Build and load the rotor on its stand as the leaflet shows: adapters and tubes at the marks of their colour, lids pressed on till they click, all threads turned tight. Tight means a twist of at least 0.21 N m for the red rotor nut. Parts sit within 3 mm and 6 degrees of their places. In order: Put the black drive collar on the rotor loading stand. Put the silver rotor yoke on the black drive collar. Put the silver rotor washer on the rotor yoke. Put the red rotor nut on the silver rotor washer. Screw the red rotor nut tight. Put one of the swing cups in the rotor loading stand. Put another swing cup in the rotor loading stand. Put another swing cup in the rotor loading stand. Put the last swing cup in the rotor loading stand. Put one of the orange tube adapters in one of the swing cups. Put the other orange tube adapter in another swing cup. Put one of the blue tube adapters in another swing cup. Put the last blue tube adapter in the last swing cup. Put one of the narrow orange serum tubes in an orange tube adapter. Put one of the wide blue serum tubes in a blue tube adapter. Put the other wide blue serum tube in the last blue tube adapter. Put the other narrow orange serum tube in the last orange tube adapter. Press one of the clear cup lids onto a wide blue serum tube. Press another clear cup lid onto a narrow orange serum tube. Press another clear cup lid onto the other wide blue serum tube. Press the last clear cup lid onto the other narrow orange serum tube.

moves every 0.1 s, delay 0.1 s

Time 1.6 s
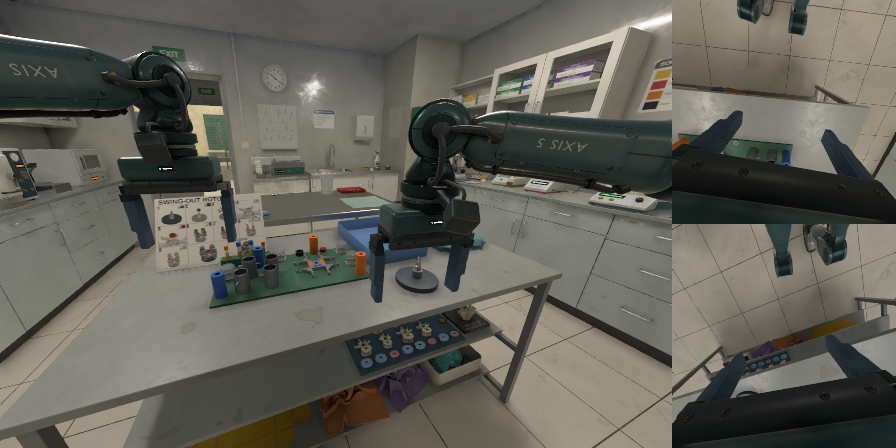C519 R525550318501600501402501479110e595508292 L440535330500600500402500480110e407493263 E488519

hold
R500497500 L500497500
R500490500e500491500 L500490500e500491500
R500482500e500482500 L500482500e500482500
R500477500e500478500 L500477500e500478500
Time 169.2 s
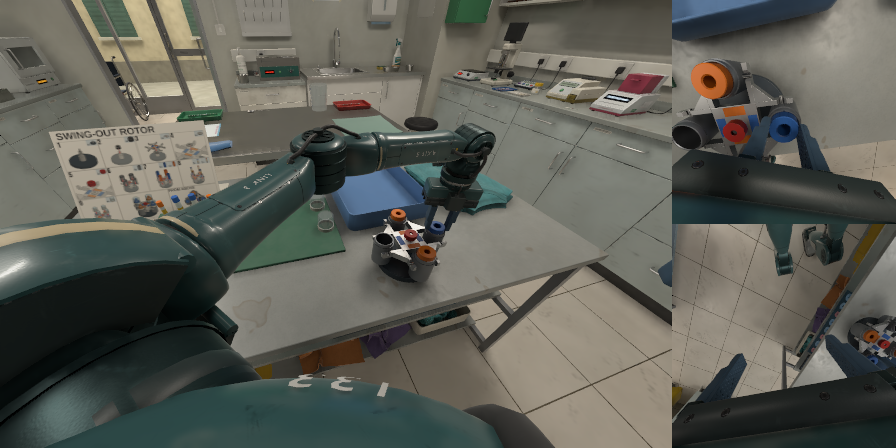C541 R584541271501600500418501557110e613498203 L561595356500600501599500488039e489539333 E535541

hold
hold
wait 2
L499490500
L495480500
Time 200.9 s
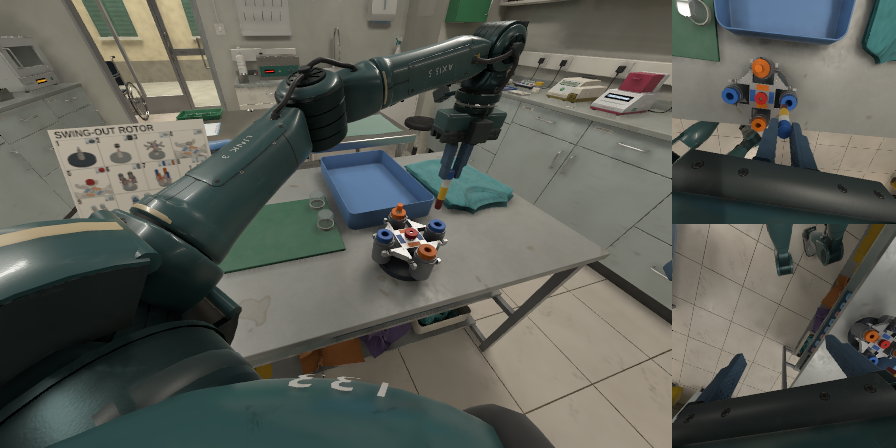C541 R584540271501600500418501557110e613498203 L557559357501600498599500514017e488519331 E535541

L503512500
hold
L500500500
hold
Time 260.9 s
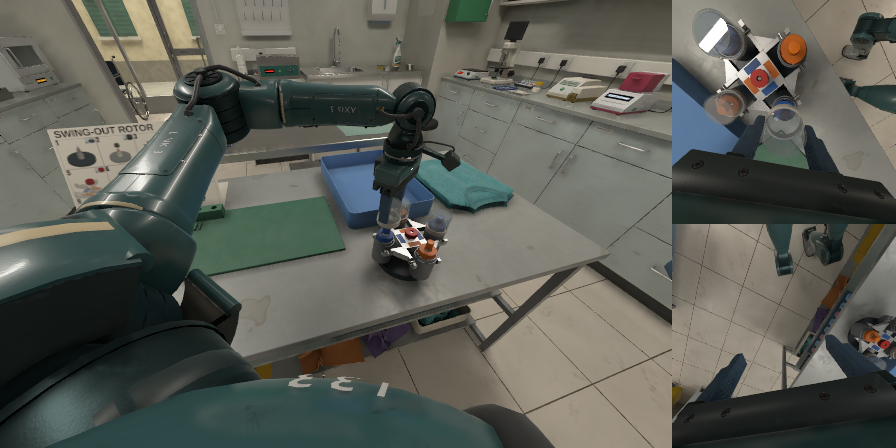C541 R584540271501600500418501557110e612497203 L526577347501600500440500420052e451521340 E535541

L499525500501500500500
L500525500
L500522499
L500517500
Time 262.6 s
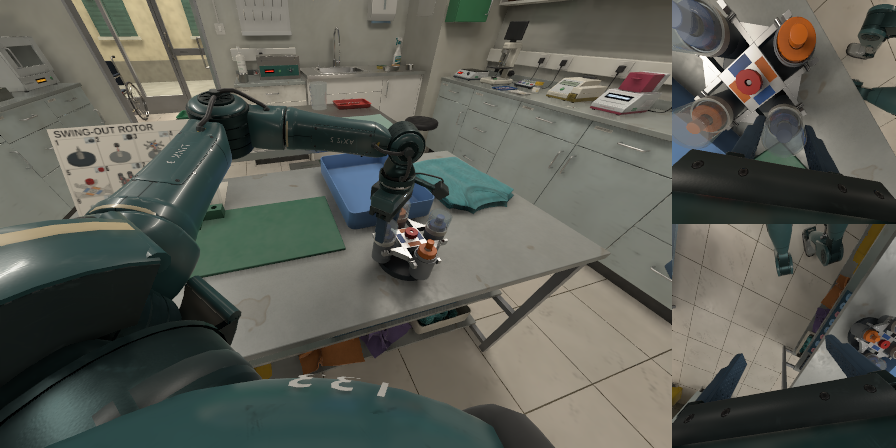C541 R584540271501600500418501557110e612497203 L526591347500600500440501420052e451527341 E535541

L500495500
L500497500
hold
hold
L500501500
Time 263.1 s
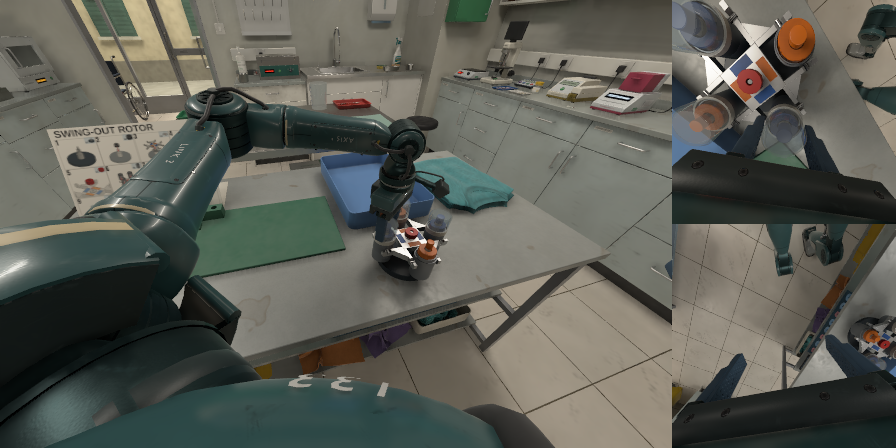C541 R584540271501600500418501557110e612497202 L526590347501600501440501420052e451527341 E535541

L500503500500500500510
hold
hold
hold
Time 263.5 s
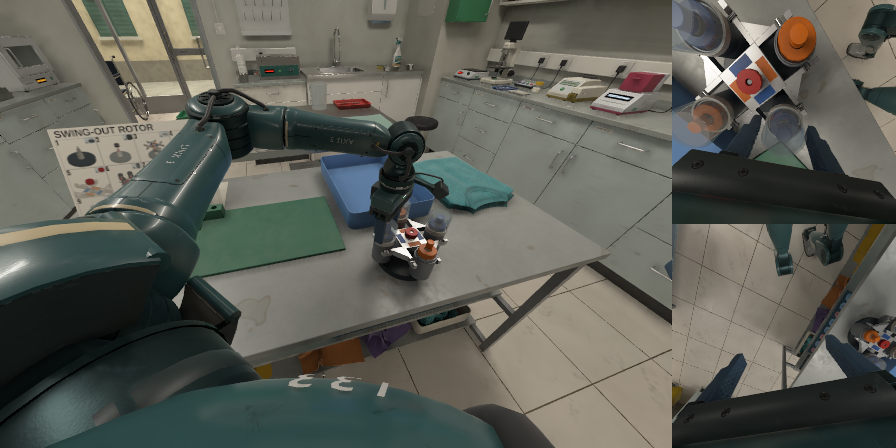C541 R584540271501600500418501557110e612497203 L526591347501600501440501420062e451527341 E535541

hold
hold
L500490500
L499479501e498488498
L492469505e492484497
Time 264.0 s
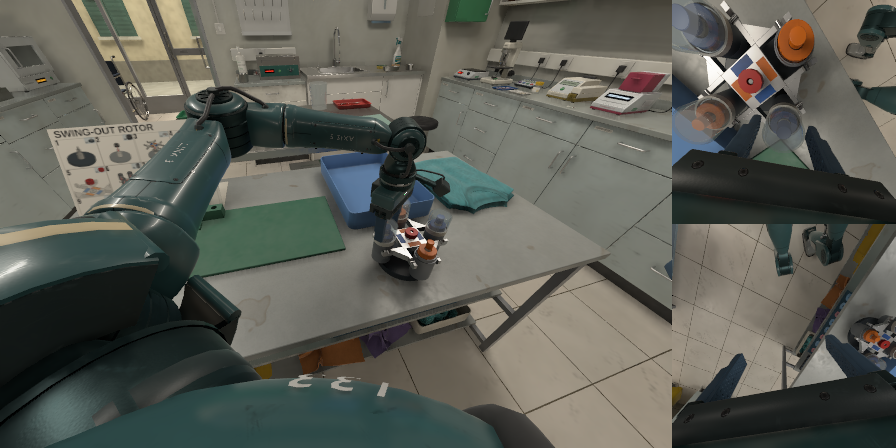C541 R584540271501600500418501557110e612497202 L526588347501600501440501420062e451527341 E535541

L483466511
L470474519
L459485525500500500504
L454491527
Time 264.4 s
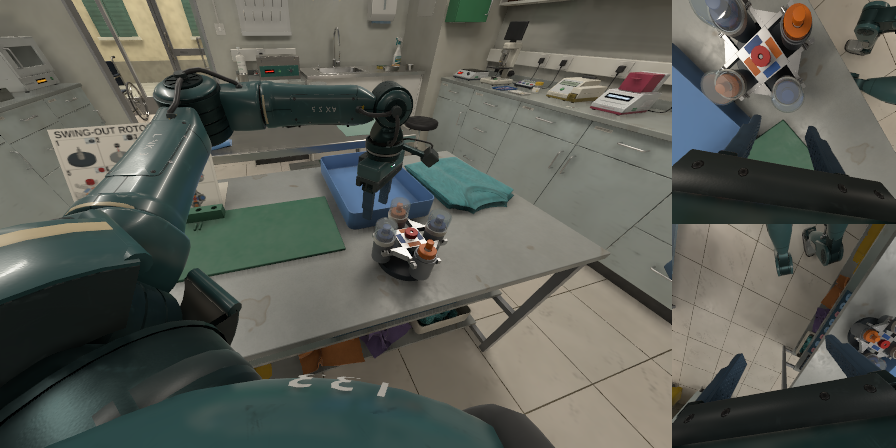C541 R584540271501600500418501557110e612497203 L516576353501600501440501420062e444522340 E535541

L453493526
L452496525
L451497524e466504489
L451498522e468504488
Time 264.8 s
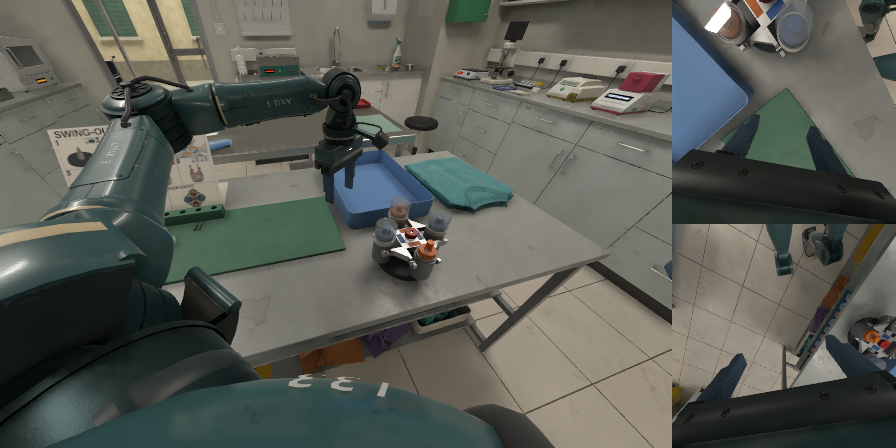C541 R584540271501600500418501557110e612497203 L498574363501600501440501420066e427524336 E535541

L450498520e469507487
L448500518e469508485
L448501516
L448501514
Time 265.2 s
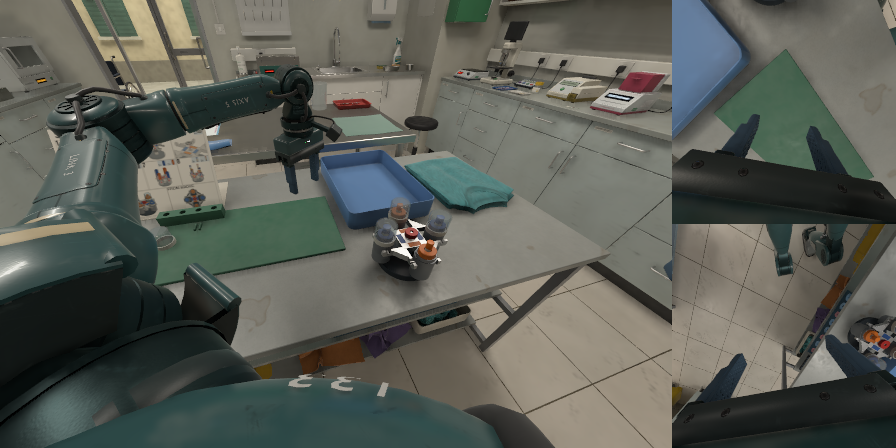C541 R584540271501600500418501557110e612497203 L474573372501600501440501420066e413527330 E535541

L448501512
L447502509
L446503506
L446504504
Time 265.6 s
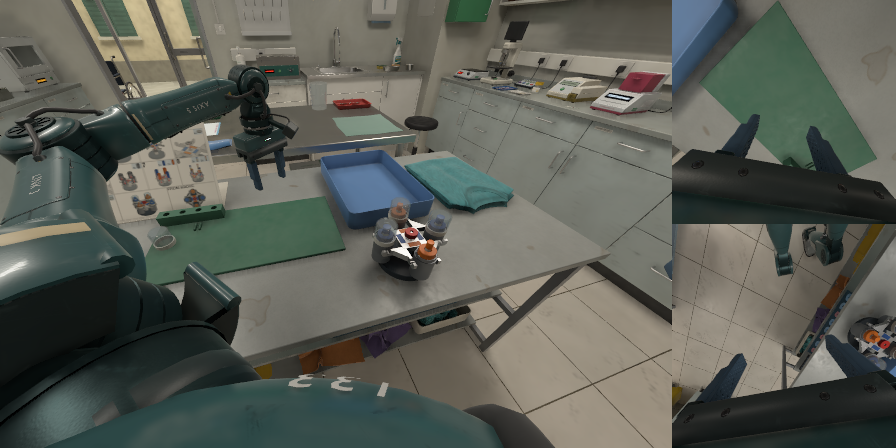C541 R584540271501600500418501557110e612497203 L451574377501600501440502420066e401532323 E535541

L446504502
L447505499
L447506496499500501500
L447507494
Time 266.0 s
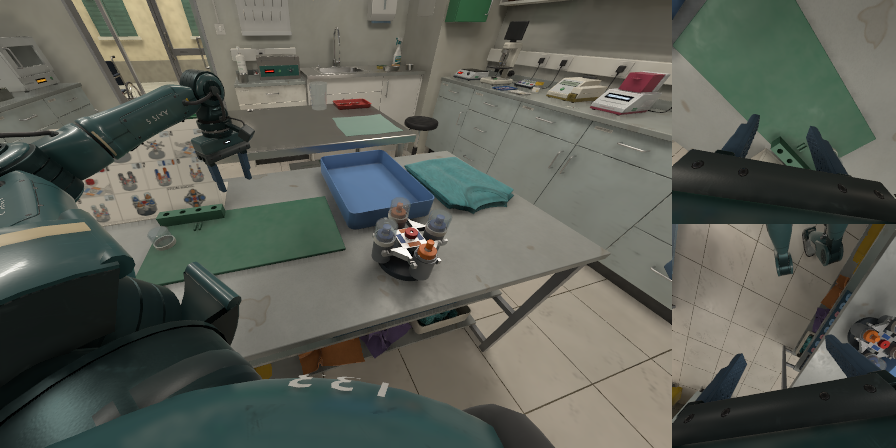C541 R584540271501600500418501557110e612497203 L428576377501600501440502420066e392537313 E535541

L447508492
L447510490e486514476
L448511489e488515478
L450513487
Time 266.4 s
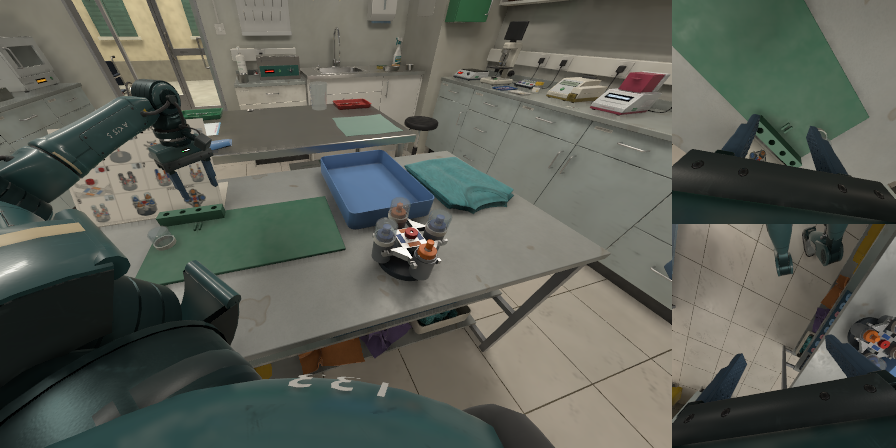C541 R584540271501600500418501557110e612497203 L407579374501600501440501420066e385542304 E535541

L450515485
L451518484
L453521484
L459527486e494509481
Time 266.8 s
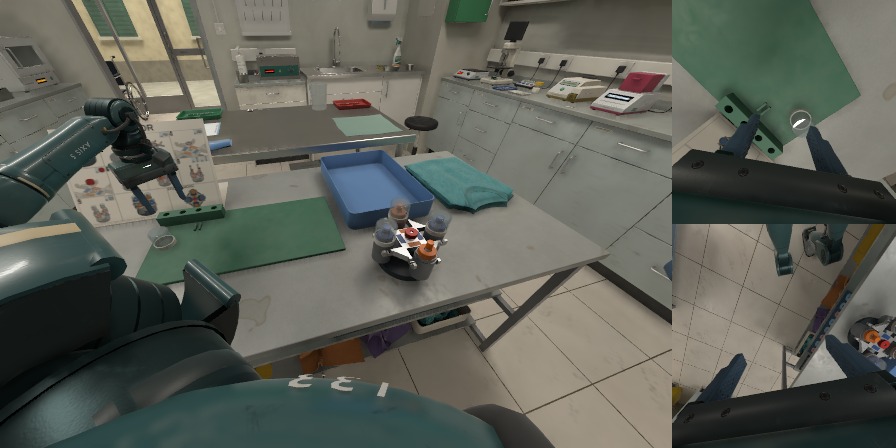C541 R584540271501600500418501557110e612497203 L383586367501600501440501420066e381547294 E535541

L467532489e497511486
L480531493
L492524497
L498514499
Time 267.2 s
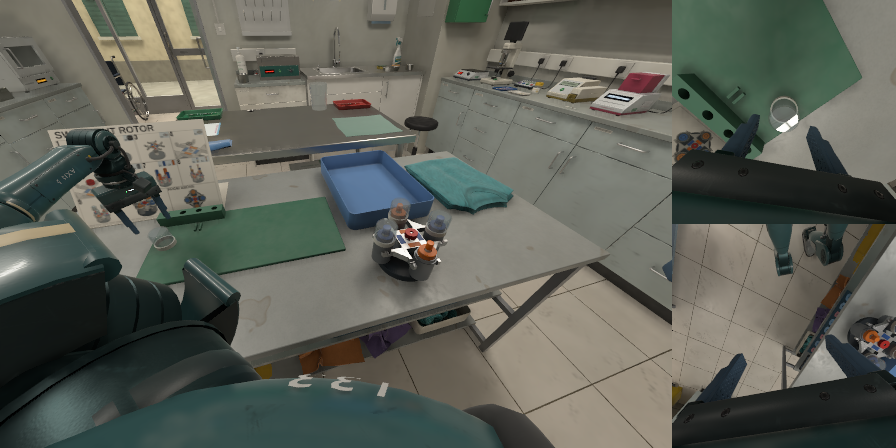C541 R584540271501600500418501557110e613497203 L372600363501600501440501420066e380551288 E535541

hold
hold
hold
L501507501
L501514501
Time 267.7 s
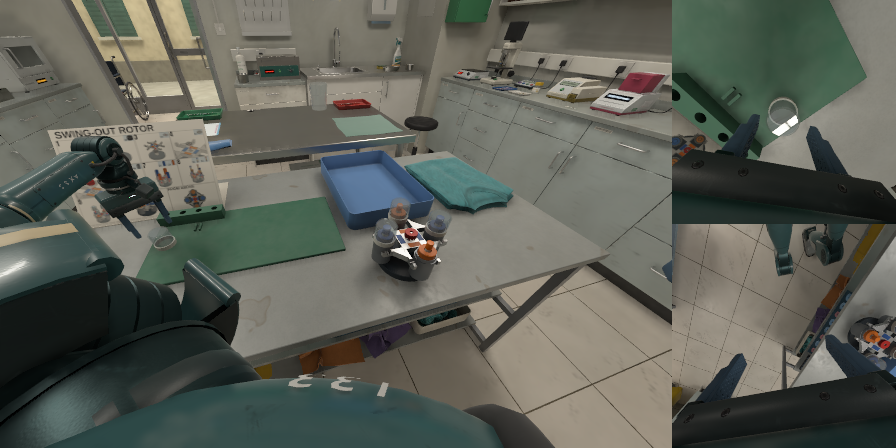C541 R584540271501600500418501557110e613497203 L371602363501600501440501420066e379551287 E535541

L501517501
L500518501
L500516500
L500513500e501506500
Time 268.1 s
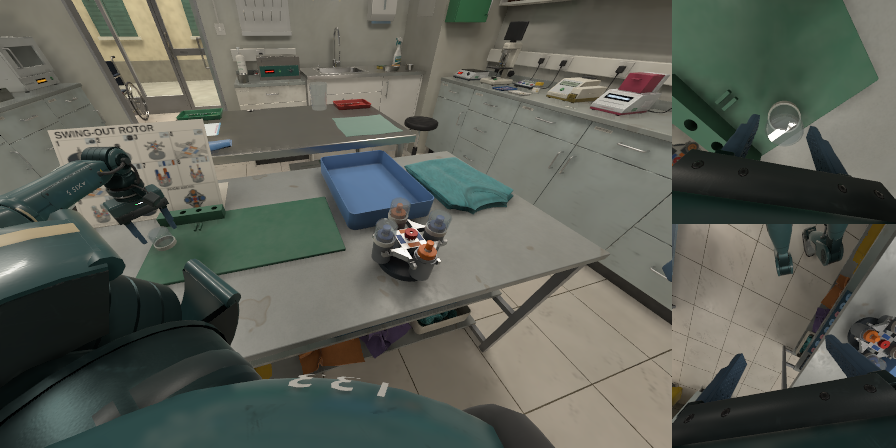C541 R584540271501600500418501557110e613497203 L372608363501600501440501420066e379551288 E535541

L500509500e501506500
L500505500e500501500
hold
hold
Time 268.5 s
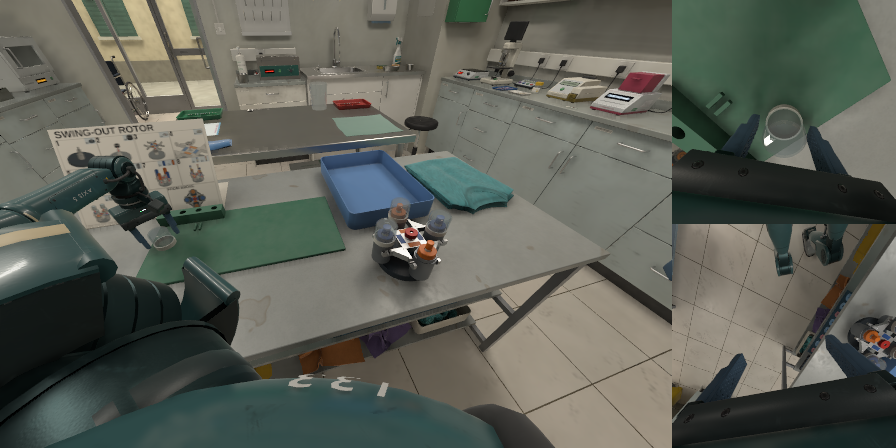C541 R584540271501600500418501557110e612497203 L372613363501600501440501420066e380552288 E535541

hold
L500500500500499500460
L500500500500499500460
L500500500500500500460
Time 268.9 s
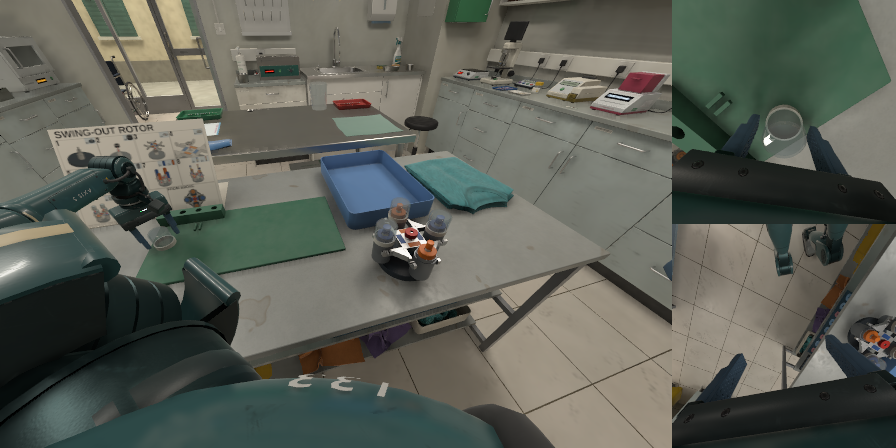C541 R584540271501600500418501557110e612497203 L372612363501600501441501420066e380552288 E535541

L500500500500500500460
L500500500500500500490
L500500500500500500490
L500500500500500500490
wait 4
L500491500
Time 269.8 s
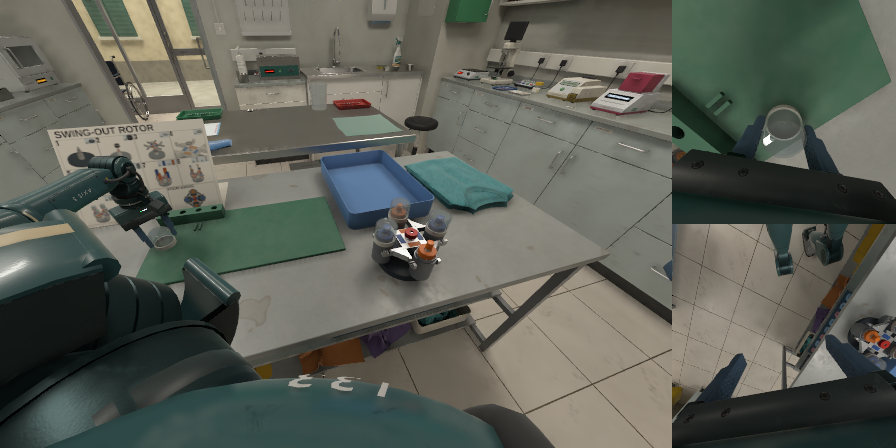C541 R584540271501600500418501557110e612497203 L372612363501600501441501419052e380552288 E535541

L502479500
L508467499
L515460497e499499498
L524459496e500502499
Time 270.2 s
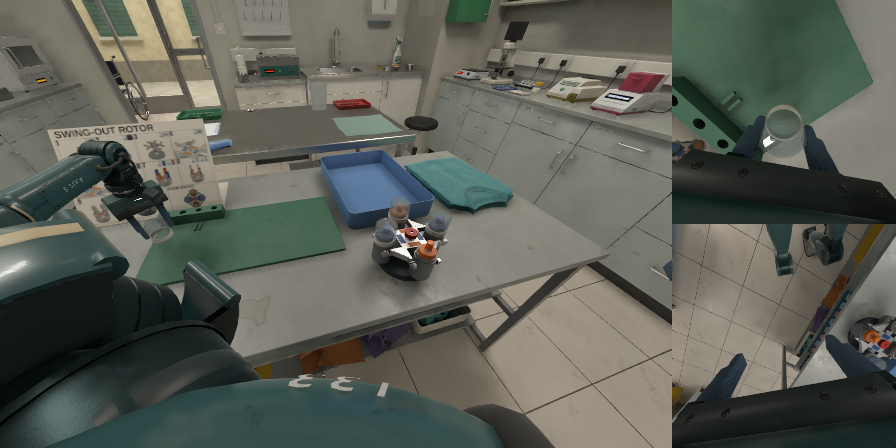C541 R584540271501600500418501557110e612497203 L373604363501600501441501419052e379551287 E535541

L533462495e499495499
L539467493e498488500
L544472492e498484500
L547477493e499482503
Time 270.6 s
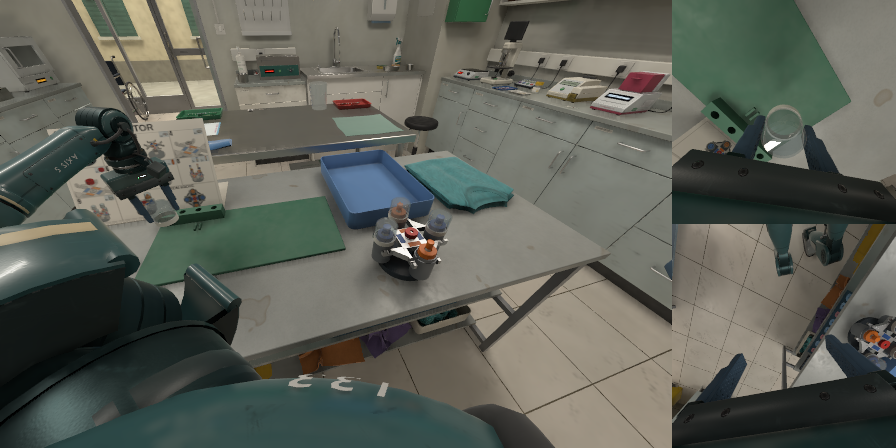C541 R584540271501600500418501557110e612497203 L388586360500600501441501419052e379548286 E535541

L549480492e501490506
L550482492e504499512
L550483492
L550486492
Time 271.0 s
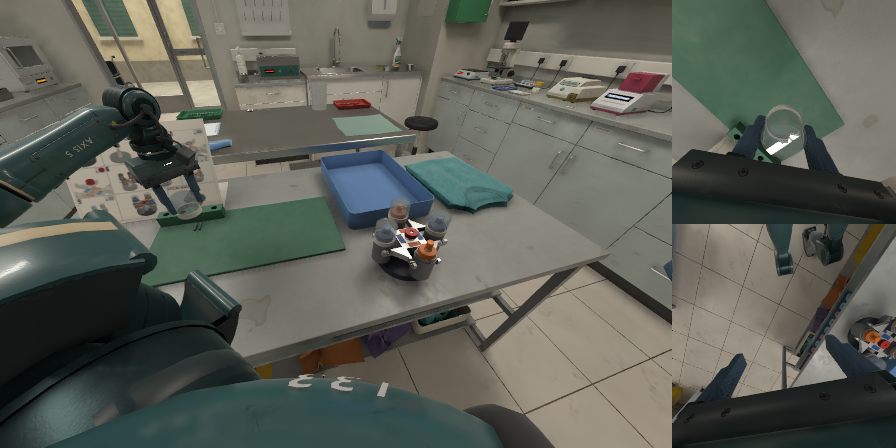C541 R584540271501600500418501557110e612497203 L409578357500600501441501420052e379545289 E535541

L552488492
L551489492
L551490491
L551491491
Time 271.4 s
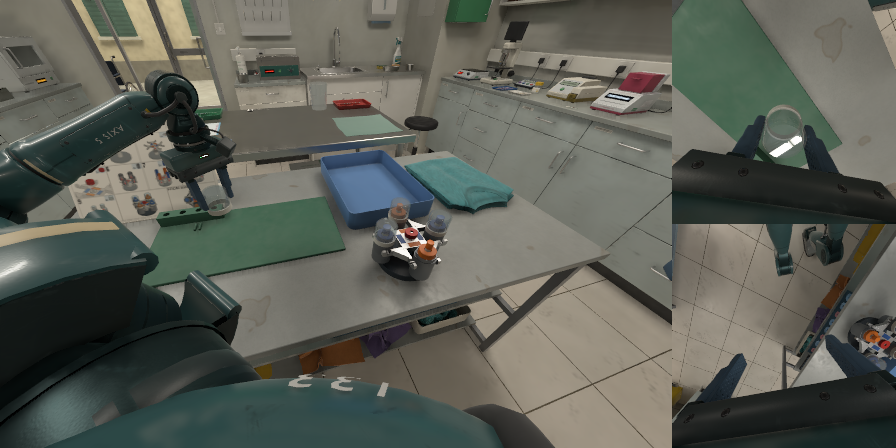C541 R584540271501600500418501557110e612497203 L431573353500600501441500419052e383542298 E535541

L551492491
L552493491
L552493492
L552494492
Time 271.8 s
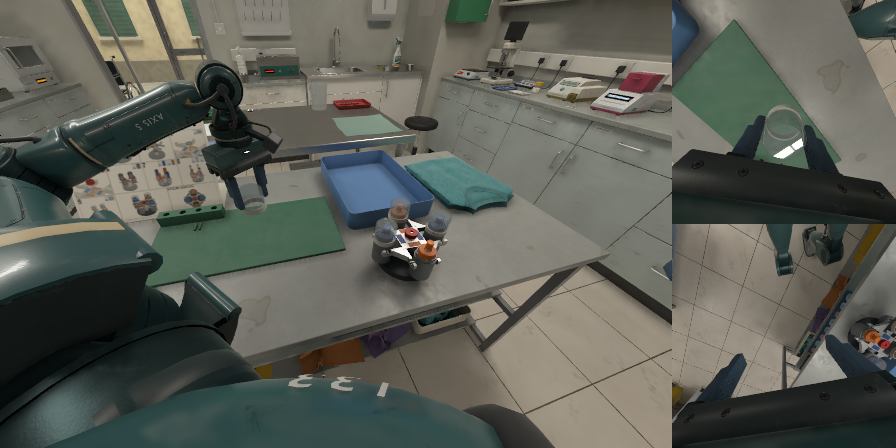C541 R584540271501600500418501557110e612497203 L451570349500600500441500420052e390537311 E535541

L552495491
L552496491e534486529
L552497491e537484527
L552497491
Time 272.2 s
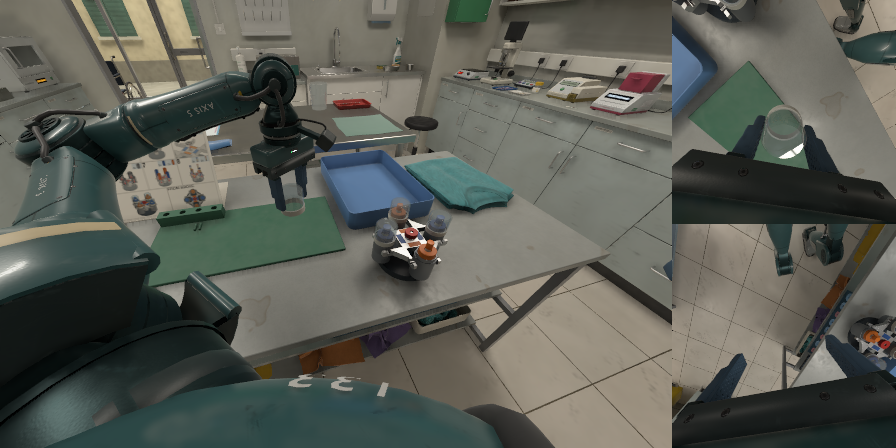C541 R584540271501600500418501557110e612497203 L476567345500600500441500420052e404532324 E535541

L552498491
L552498491
L552499491
L552500491
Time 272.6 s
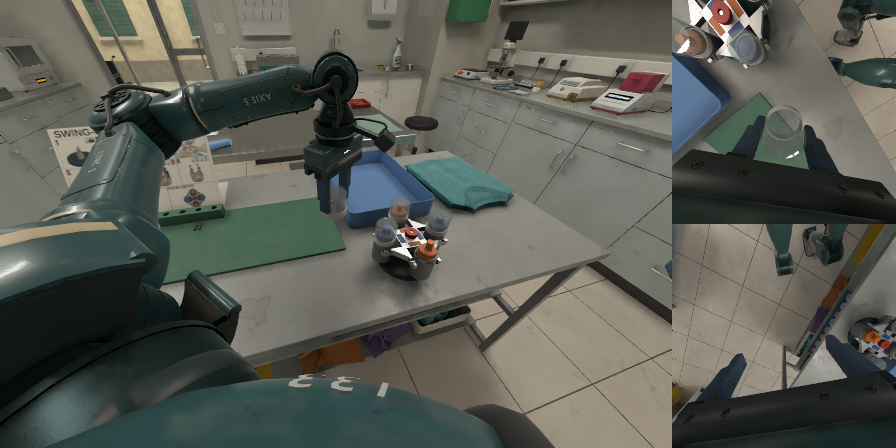C541 R584540271501600500418501557110e612497203 L498566341500600500441500419052e422527335 E535541

L551501492e547490510
L552502491
L552503491
L551505491
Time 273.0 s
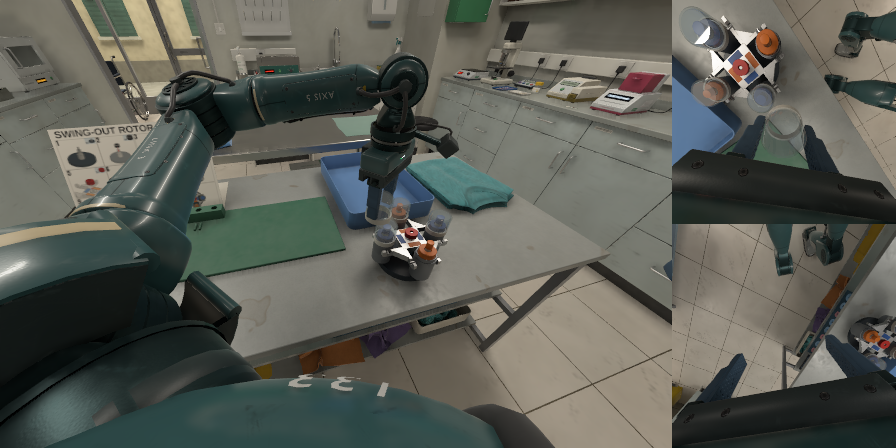C541 R584540271501600500418501557110e612497203 L521567338500600500441500419052e444523340 E535541

L550506491
L549509492
L545513493
L530517495
